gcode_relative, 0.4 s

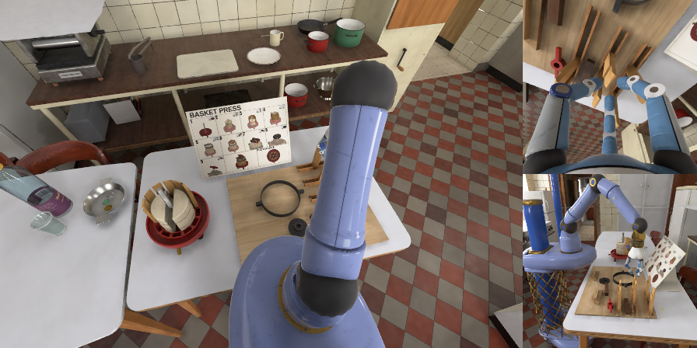R 494 -250 184, 0 0 -100, 100 -1 0, 26, tips 0 -21 146, 18 10 147, -18 10 146. Base. Head -13 54. Camera 11 135 832, 57 -13 -81, -22 -97 0

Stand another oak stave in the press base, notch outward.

G91 G1 X0.6 Y1.8 Z-16.3 A0.0 B0.0 C0.0 S26.1
